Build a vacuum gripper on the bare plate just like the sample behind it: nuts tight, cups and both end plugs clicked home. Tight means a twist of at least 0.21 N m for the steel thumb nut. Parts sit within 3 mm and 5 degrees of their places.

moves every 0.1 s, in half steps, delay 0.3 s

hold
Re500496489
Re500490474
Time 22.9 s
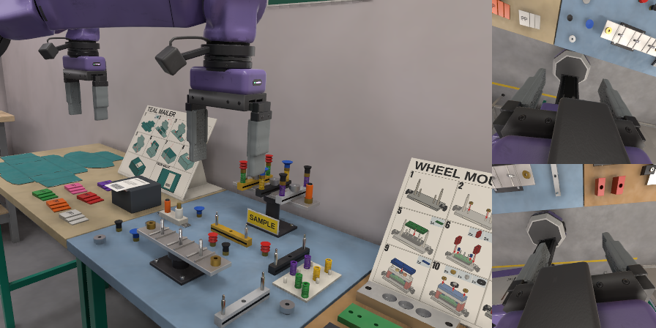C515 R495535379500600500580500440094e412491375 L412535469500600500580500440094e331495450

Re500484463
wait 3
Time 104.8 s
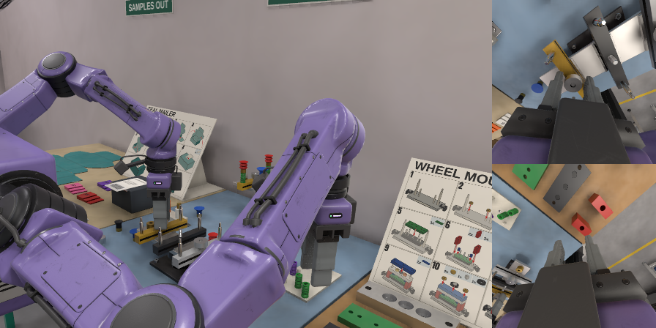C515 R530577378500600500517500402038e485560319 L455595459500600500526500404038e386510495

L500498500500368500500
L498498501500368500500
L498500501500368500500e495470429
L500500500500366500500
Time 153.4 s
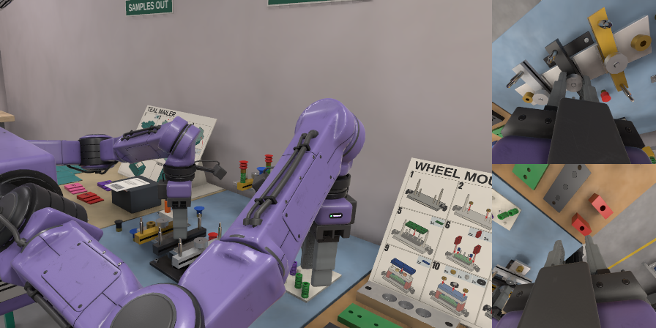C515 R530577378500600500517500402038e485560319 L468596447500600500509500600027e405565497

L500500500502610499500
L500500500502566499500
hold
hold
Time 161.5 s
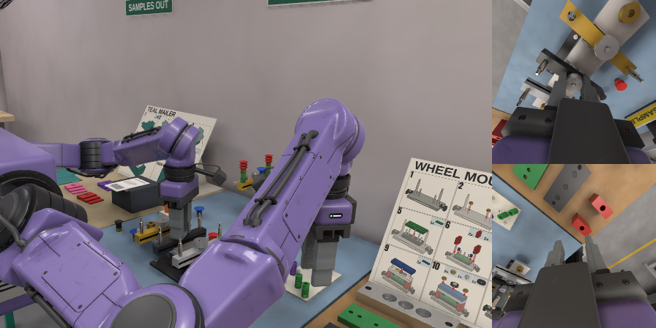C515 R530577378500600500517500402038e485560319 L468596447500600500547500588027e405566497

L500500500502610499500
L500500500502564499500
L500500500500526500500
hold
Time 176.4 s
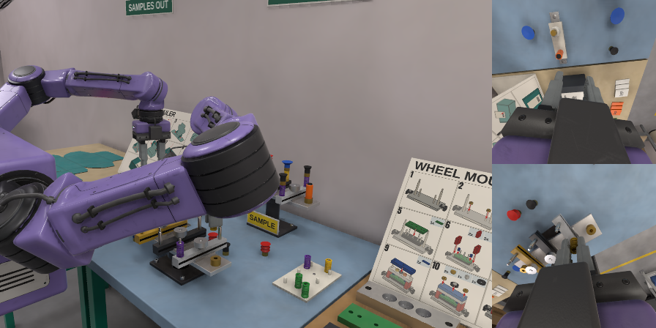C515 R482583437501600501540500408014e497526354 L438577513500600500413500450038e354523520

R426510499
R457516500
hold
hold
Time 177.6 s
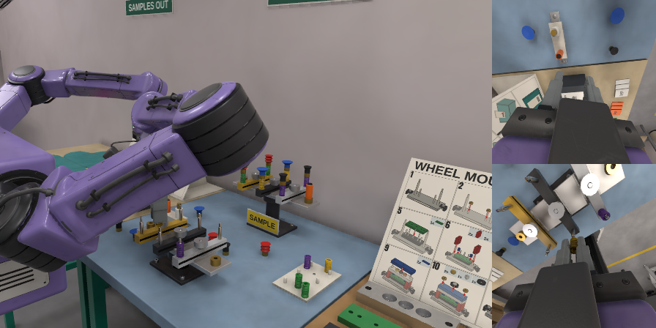C515 R459583437500600500540500408014e495519361 L438577513500600500413500450038e354523520

R500532500
R500540500
R500540500e512520508
R500536500
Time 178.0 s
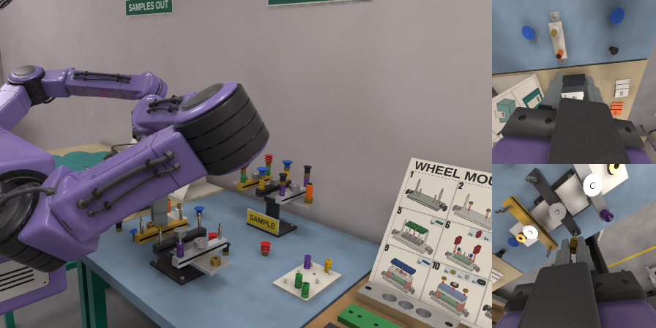C515 R459586437501600500540500408014e495519363 L438577513500600500413500450038e354523520

R500530500
R500522500
hold
hold
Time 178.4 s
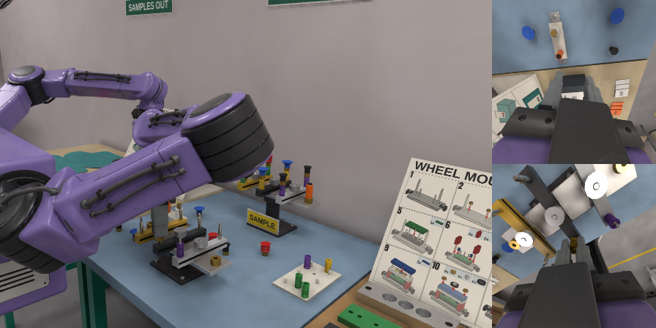C515 R459592437500600500540500408014e497522364 L438577513500600500413500450038e354523520

hold
R498502501500500500511
hold
hold
hold
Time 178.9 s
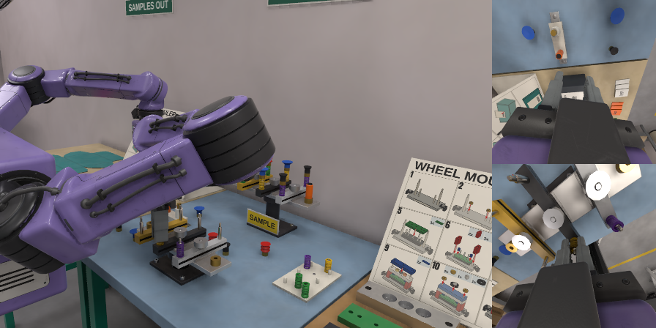C515 R459594437500600500540500408014e497523364 L438577513500600500413500450038e354523520

R502484499
R502460499500498500500
R519436499500490500500
R545424495500480500500e496500463
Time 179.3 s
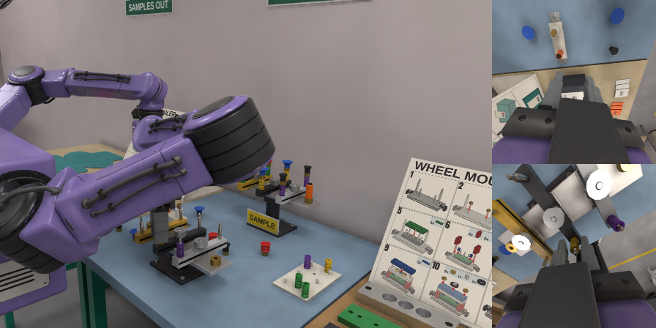C515 R459594437500600500540500408025e497523364 L438577513500600500413500450038e354523520

R578434490500468500500e503522454
R607458487500462500500e511540452
R623488485497458499500e515550457
R630510485497458499500
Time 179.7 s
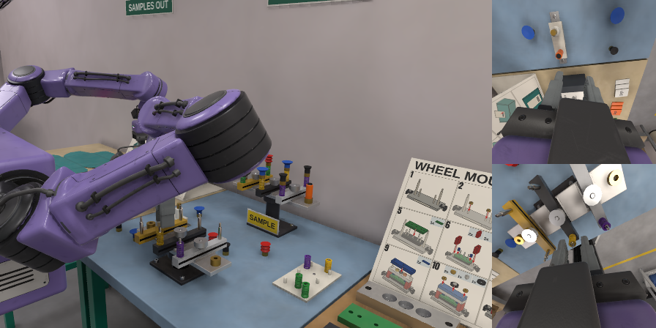C515 R465581437500600501549501413025e496522358 L437577513501600500413500450038e354523520

R628526486499458498500
R626536486499458498500
R625542484499458498500
R623548485499458498500
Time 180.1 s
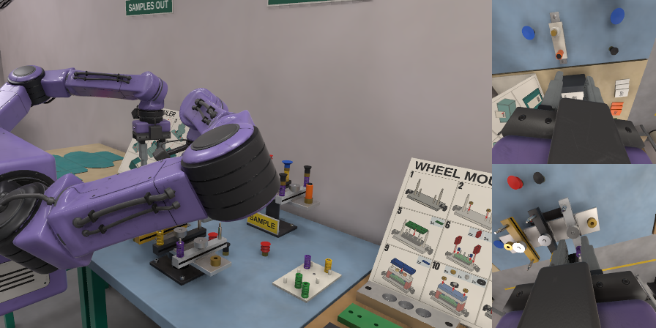C515 R488581435500600501570501429025e499531351 L438577513501600500413500450038e354523520

R621554486499458498500
R619558485499458498500e511542500
R615562486499458498500
R609566487499458498500
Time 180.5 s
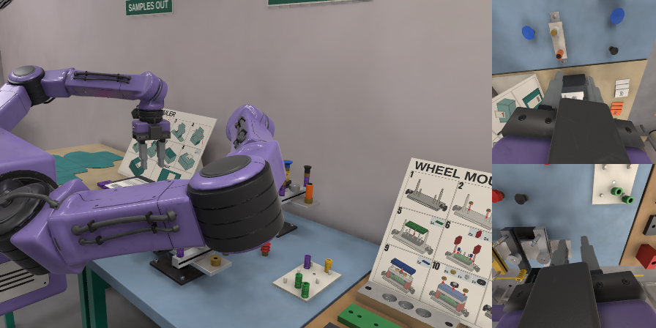C515 R510589432499600501586501449025e500539349 L438577513501600500413500450038e354523520

R591566490499464498500
R564558492501474497500
R535542495501484497500
R514524499
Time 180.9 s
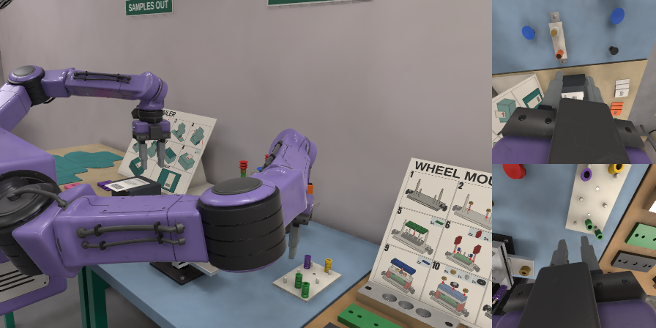C515 R529600430499600500596501472025e502545351 L438577513500600500413500450038e354523520

hold
hold
R500500500
hold
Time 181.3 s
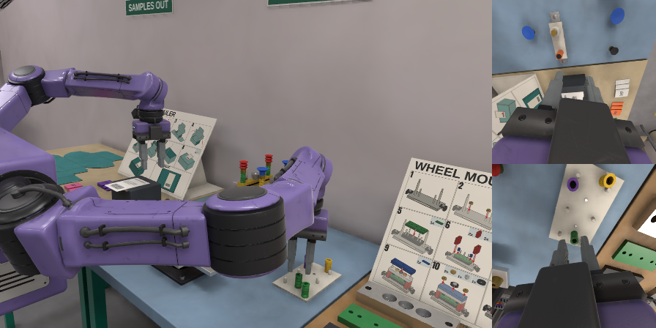C515 R533606430500600500598500479025e503547351 L438577513500600500413500450038e354523520

R499508498
R500524500
R500534500500498500500
R502534499
R499524498
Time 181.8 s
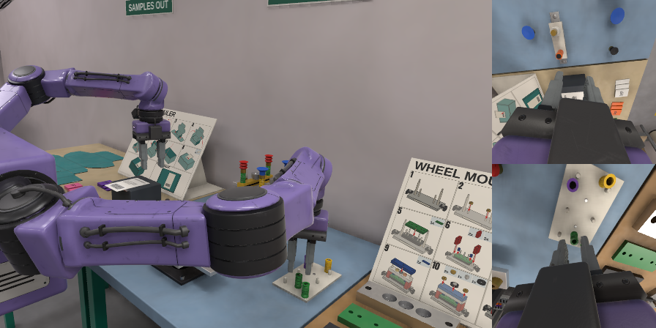C515 R533606429500600500598500479025e503547351 L438577513500600500413500450038e354523520

R499514498
hold
hold
hold
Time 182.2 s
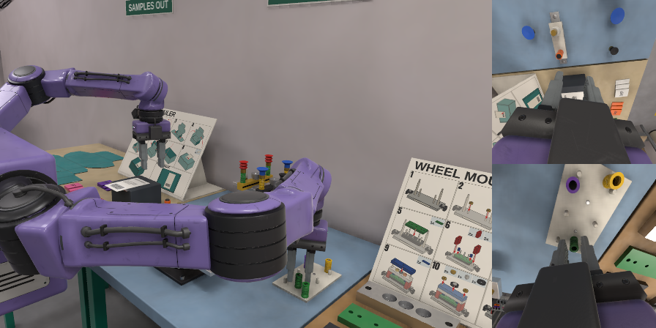C515 R534612429500600500598500480025e503548351 L438577513500600500413500450038e354523520

R500500500500500500475
hold
hold
hold
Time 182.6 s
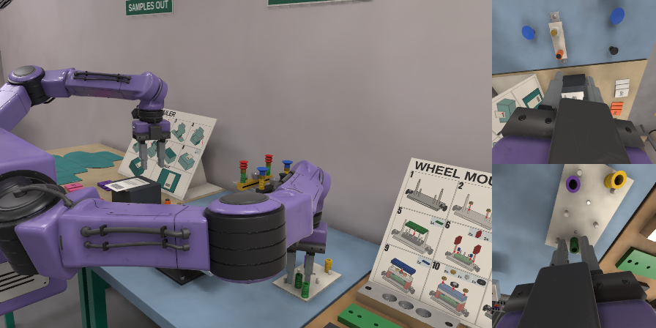C515 R533612429500600500598500480014e503548351 L438577513500600500413500450038e354523520

R498486501
R496462501e499496496
R479436506
R451418511
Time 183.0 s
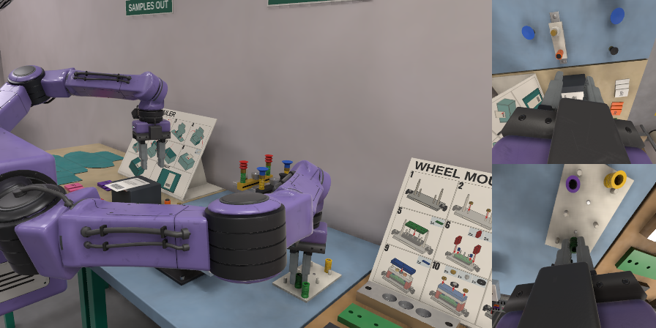C515 R533612429500600500598500480013e503548351 L438577513500600500413500450038e354523520

R421414519
R401420522
R389432525498500501500
R384442527e496468512
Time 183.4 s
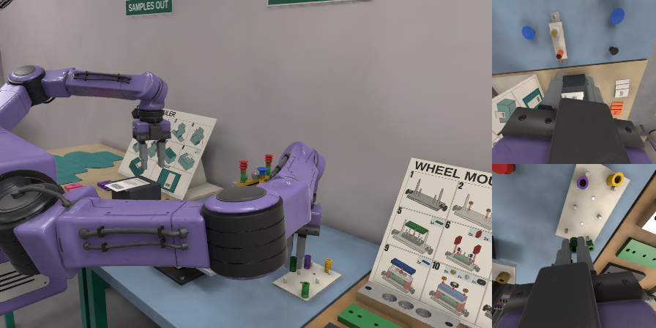C515 R526599431501600501598500480013e502545350 L438577513500600500413500450038e354523520

R381450526e497470520
R377454527
R376458528
R374464529
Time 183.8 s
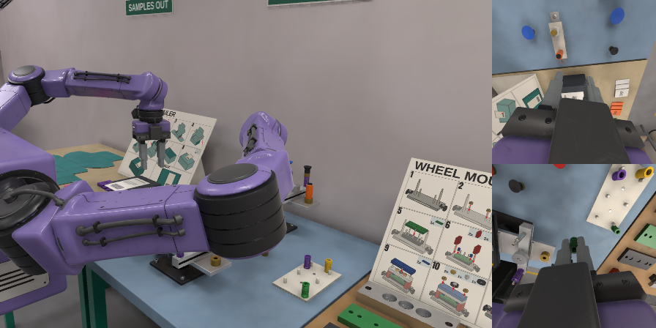C515 R506588435501600500598499480013e501539352 L438577513500600500413500450038e354523520

R372468530
R372472530e489454554
R370476530e488454561
R370482530e484456567
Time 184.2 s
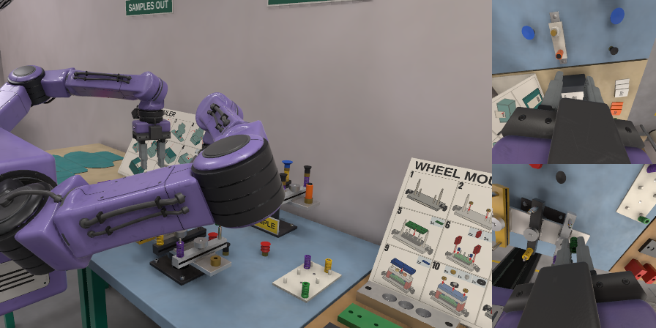C515 R484581440501600500598499480013e500530358 L438577513500600500413500450038e354523520

R372492530e480454573
R374502529e475458577
R393516523e478470569
R424530515e487488553
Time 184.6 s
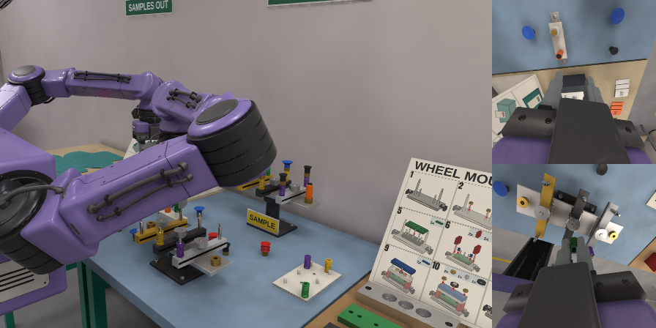C515 R461577446501600500598499480013e497522370 L438577513500600500413500450038e354523520

R460532507
hold
R496508501
hold
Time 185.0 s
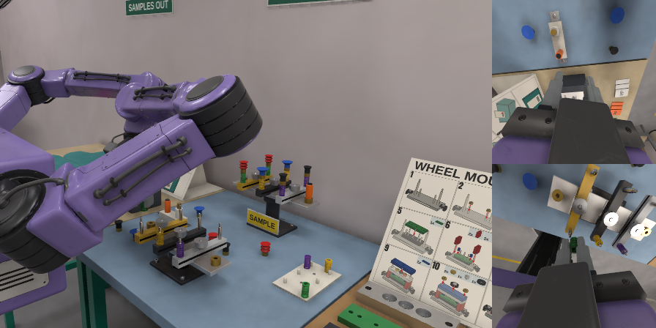C515 R446581449501600500598499480013e494518380 L437577513500600500413500450038e354523520

hold
hold
R499502498
R499506498
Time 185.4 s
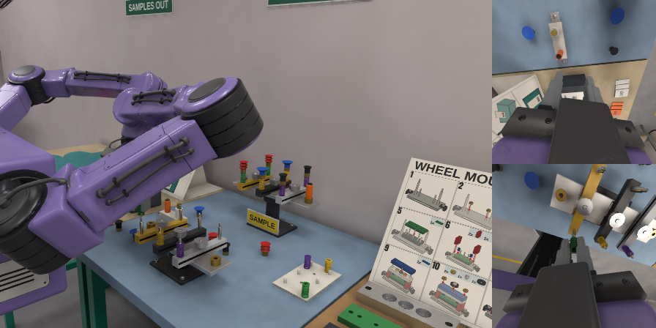C515 R446582449500600500598500480013e494518381 L438577513500600500413500450038e354523520

R499510498
R498514501
R500526500
R500536500
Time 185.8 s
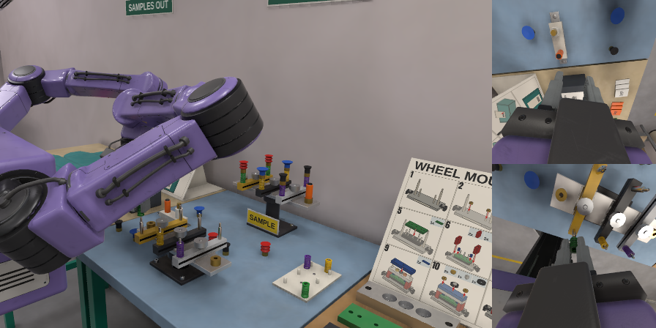C515 R446583449500600500598500480013e494519381 L438577513500600500413500450038e354523520

R499540498
R499538498e508520510
R500532500e508520510
R500526500
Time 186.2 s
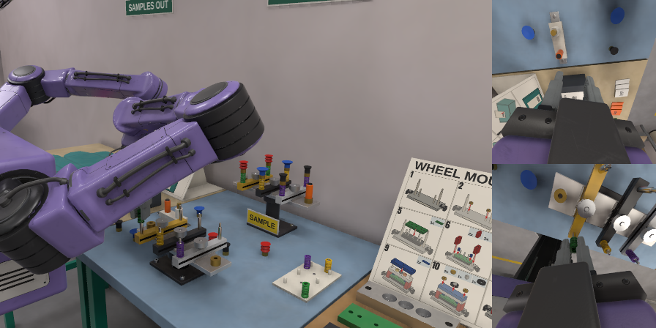C515 R446589449500600500598500480013e495520382 L438577513500600500413500450038e354523520

R500516500
hold
hold
R500500500500500500512
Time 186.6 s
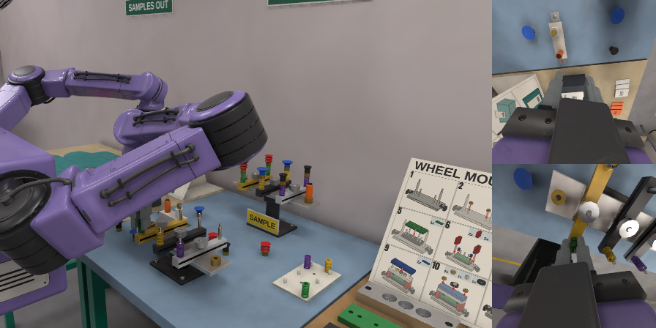C515 R446594449500600500598500480013e496523383 L438577513500600500413500450038e354523520

hold
R500496500
R498476501
R502450499
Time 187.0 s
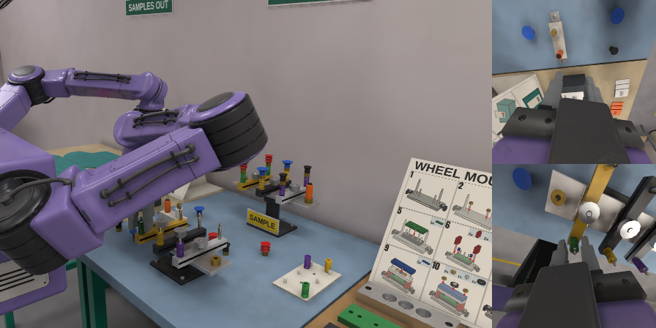C515 R446594449500600500598500480025e496523383 L438577513500600500413500450038e354523520

R519424494e493476466
R544414487e498484447
R577430476e509502430
R601456468e516520421
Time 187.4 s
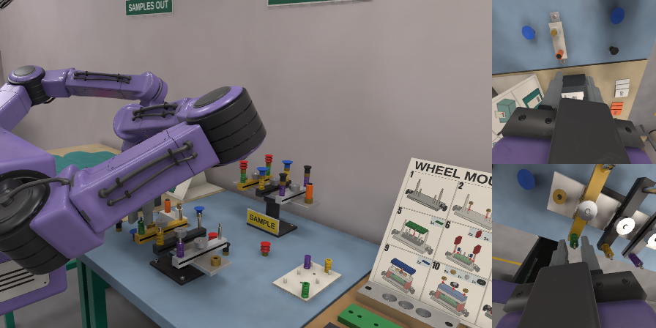C515 R446587449500600500598500480025e495520381 L437577513500600500413500450038e354523520

R616484462e519536419
R623504462e518546422
R623516462e516550427
R623524462e513552435
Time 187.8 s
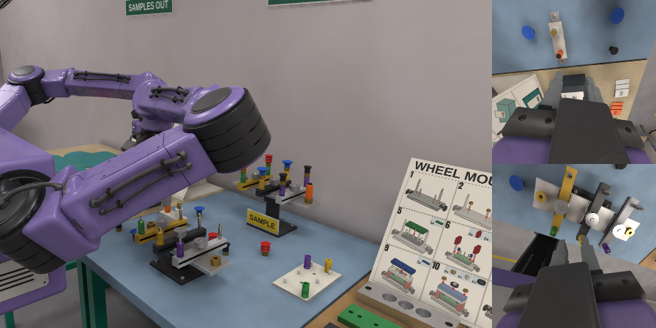C515 R462577444500600501598500480025e497523367 L438577513501600500413500450038e354523520

R620530461e509550441
R621536463e505548448
R619540463e504548455
R619544463
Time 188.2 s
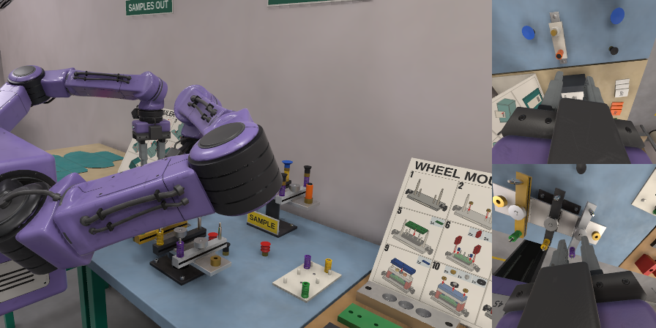C515 R484580437500600501598500480025e500532355 L438577513501600500413500450038e354523520

R616546462
R616550462
R614552463
R613556464
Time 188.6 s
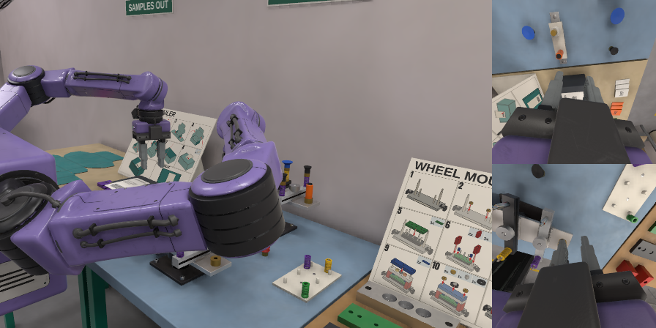C515 R505587431500600500598500480025e500540347 L438577513501600500413500450038e354523520

R609558465
R600560469
R576558474
R549548483e505524502
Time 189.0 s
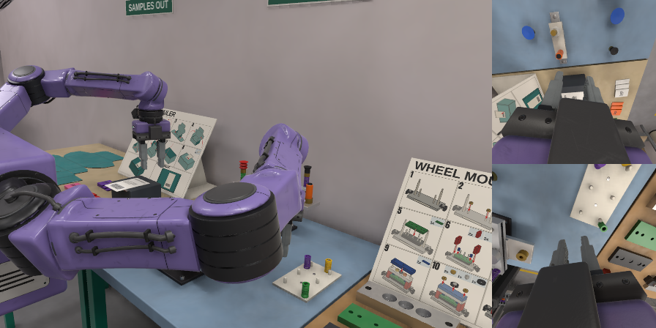C515 R525597425500600500598500480025e500545345 L438577513501600500413500450038e354523520

R525530492e503516501 Le503502501
R509516496
R502504499
hold
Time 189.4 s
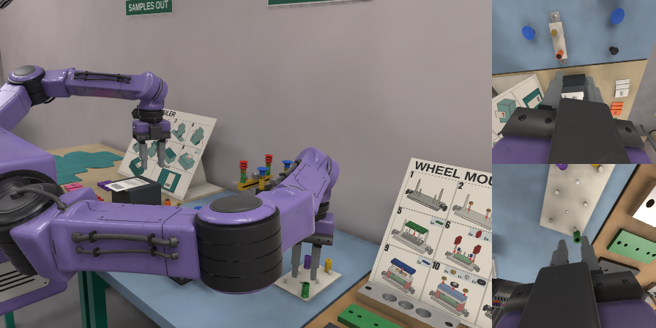C515 R536605422500600500598500480025e501548345 L438577513500600500413500450038e354523520

hold
R499516498
R499530498
R499536498
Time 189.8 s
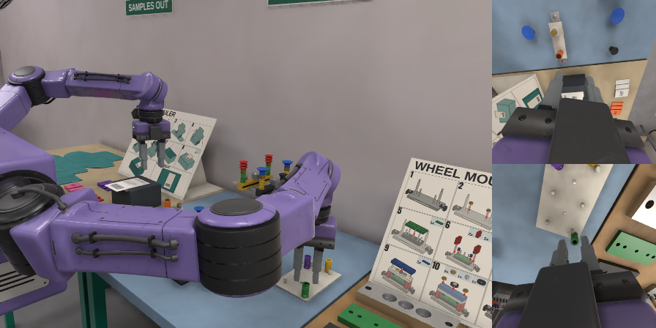C515 R536606422500600500598500480025e501548345 L438577513500600500413500450038e354523520

R502530499
R500518500
hold
hold
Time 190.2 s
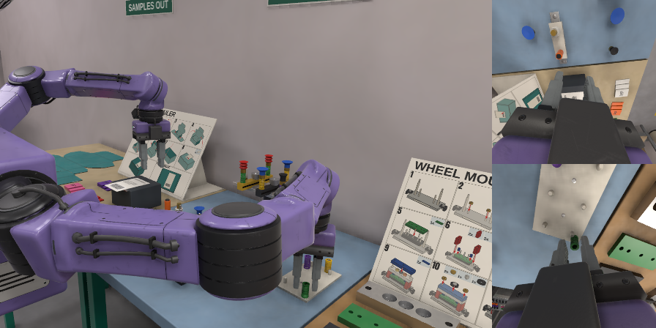C515 R536611421500600500598500480025e501549345 L438577513500600500413500450038e354523520

R499500498
hold
R500500500501500502475
hold
hold
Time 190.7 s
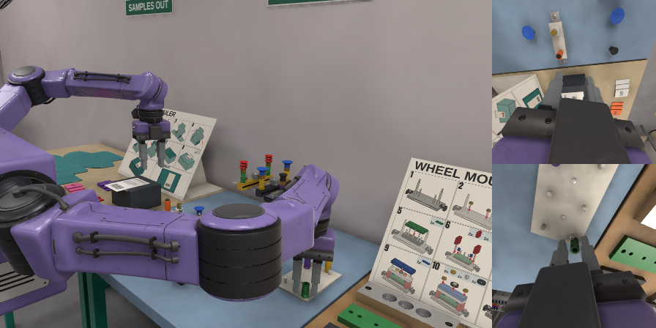C515 R536612421500600500598500480025e501550345 L438577513500600500413500450038e354523520

R500500500
R500496500
R496476501
R490454506
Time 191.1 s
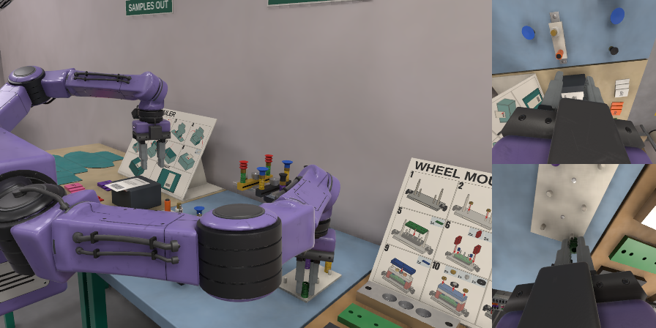C515 R536612421499600500598501480014e501550345 L438577513500600500413500450038e354523520

R468436522
R444428537
R424428552e504472526
R414434560e504468533
